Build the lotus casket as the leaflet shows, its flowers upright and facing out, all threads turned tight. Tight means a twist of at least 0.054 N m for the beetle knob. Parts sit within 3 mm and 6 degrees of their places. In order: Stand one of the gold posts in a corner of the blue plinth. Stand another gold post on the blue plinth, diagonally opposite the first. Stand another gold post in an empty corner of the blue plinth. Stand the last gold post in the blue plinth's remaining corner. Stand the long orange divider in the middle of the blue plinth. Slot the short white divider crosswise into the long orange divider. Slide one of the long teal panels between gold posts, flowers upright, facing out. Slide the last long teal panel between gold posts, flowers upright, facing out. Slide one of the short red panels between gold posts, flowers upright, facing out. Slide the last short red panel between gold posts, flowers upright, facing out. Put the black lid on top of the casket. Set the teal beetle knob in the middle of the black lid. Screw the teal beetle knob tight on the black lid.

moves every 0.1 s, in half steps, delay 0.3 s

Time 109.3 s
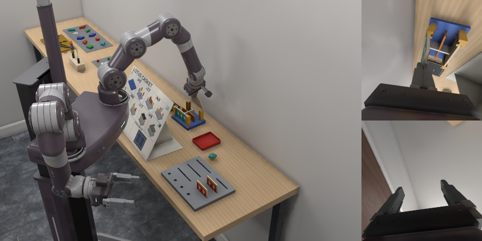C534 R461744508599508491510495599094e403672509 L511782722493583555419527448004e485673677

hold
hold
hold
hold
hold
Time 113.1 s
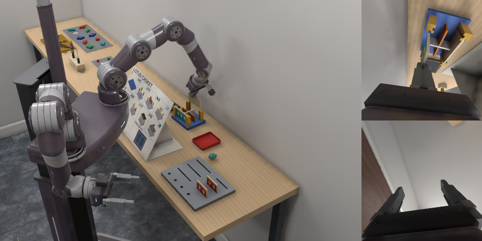C534 R461744508599508491510495599094e403672509 L510784725479586546418510443004e488677681

L497498497507500490500
L496498500507500490500
L496498500507500490500
L497500497505500491500
L497506497502500495500
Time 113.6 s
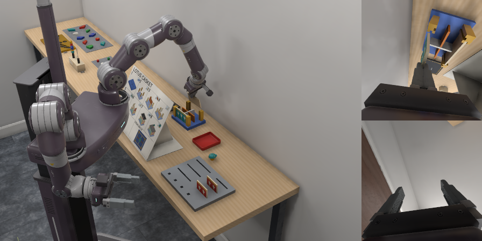C534 R461744508599508491510495599094e403672509 L509784725486584552420521444004e486675680

hold
hold
hold
L497502499503500501500
L497506499506500504500
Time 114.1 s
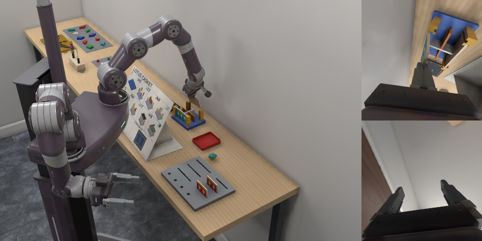C534 R461744508599508491510495599094e403672509 L509785724491583555421528445004e486675679

L497508499505500502500
L496506500
L496502500
L495502498
L495502498
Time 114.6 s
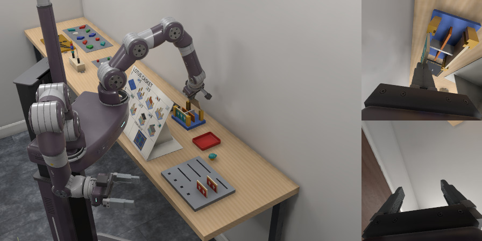C534 R461745508599508491510495599094e403672509 L509787724490581557421528446004e487677678

L494502496
L494502496
L496500500499500503500
L500500504492500512500
L506500508484498523500
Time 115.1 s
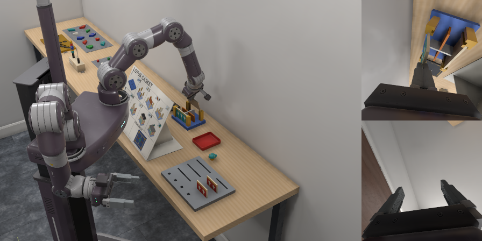C534 R461744508599508491510495599094e403672509 L508787723490581557421529446004e487678678

L511498510481498526500
L512500508481500526500
L509500505486502517500
L505500502493502510500
L500498500
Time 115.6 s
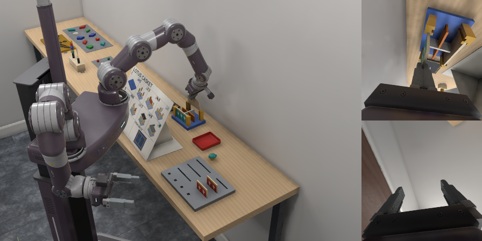C534 R461744508599508491510495599094e403672509 L510788725476584548418509443004e489680681

L498496501500500500500
hold
L497498499
L497500499
L500504500
